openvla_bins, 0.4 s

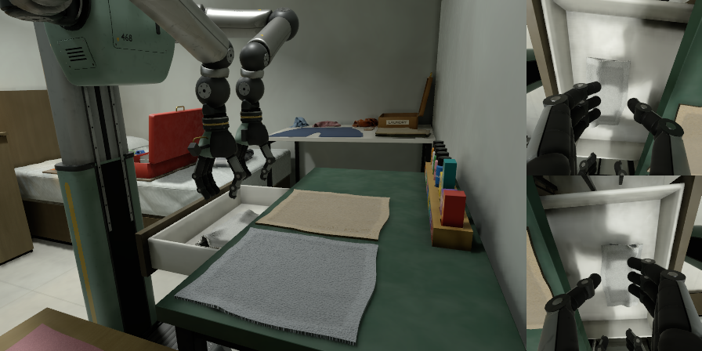R -99 36 799, 5 97 25, -92 -5 40, 39, tips 0 -29 145, 23 28 147, 0 28 147, -23 28 147. L -26 -5 945, 4 97 25, 92 7 -39, 39, tips 0 29 145, 23 -27 147, 0 -28 147, -23 -27 147. Base. Camera 1121, -5 -97 -25

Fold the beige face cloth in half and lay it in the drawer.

162 121 97 128 128 128 106 128 123 128 128 133 128 128 133 128 128 133 128 163 120 98 128 128 128 106 128 133 128 128 123 128 128 123 128 128 123 128 128 128 128
